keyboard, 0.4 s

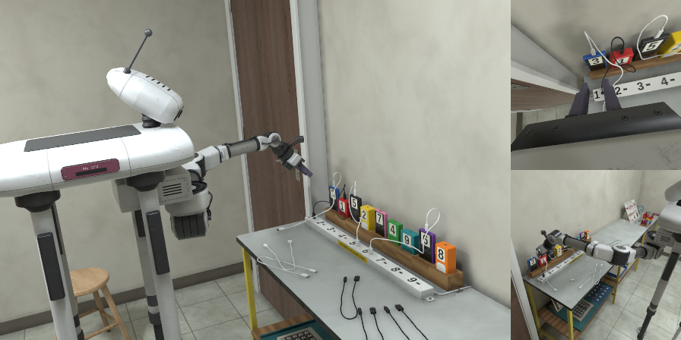R 162 587 2091, 62 75 25, 36 1 -93, 25. Base. Camera 822, -2 26 97, 100 10 0

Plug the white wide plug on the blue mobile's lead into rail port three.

> a87 r4 s33 k6 j15
